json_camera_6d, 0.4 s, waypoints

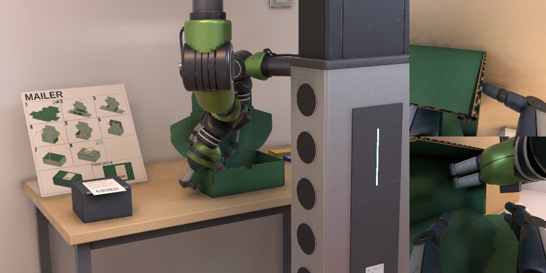R 15 32 1778, -56 83 -2, -70 -48 -52, 97, tips 0 -58 149, 12 57 150, -12 56 150. L 3 147 1738, 4 88 47, -90 24 -35, 6, tips 0 15 121, 12 -9 127, -12 -9 129. Base. Camera 492, -3 -98 -20
{"right": {"position": [0.015, 0.032, 1.778], "rotation": [0.445, 0.279, -0.851, -0.702, -0.481, -0.525], "gripper": 0.097, "thumb": [0.000, -0.058, 0.149], "index": [0.012, 0.057, 0.150], "middle": [-0.012, 0.056, 0.150]}, "left": {"position": [0.003, 0.147, 1.738], "rotation": [0.424, 0.412, -0.807, -0.905, 0.236, -0.355], "gripper": 0.006, "thumb": [0.000, 0.015, 0.121], "index": [0.012, -0.009, 0.127], "middle": [-0.012, -0.009, 0.129]}, "base": [0.000, 0.000, 0.000]}

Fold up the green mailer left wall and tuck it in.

{"right": {"position": [0.136, 0.001, 1.802], "rotation": [0.417, 0.244, -0.875, -0.824, -0.305, -0.478], "gripper": 0.126, "thumb": [0.000, -0.074, 0.145], "index": [0.012, 0.073, 0.147], "middle": [-0.012, 0.072, 0.147]}, "left": {"position": [0.003, 0.130, 1.735], "rotation": [0.424, 0.415, -0.805, -0.905, 0.235, -0.355], "gripper": 0.045, "thumb": [0.000, 0.033, 0.130], "index": [0.012, -0.029, 0.130], "middle": [-0.012, -0.029, 0.130]}, "base": [0.000, 0.000, 0.000]}
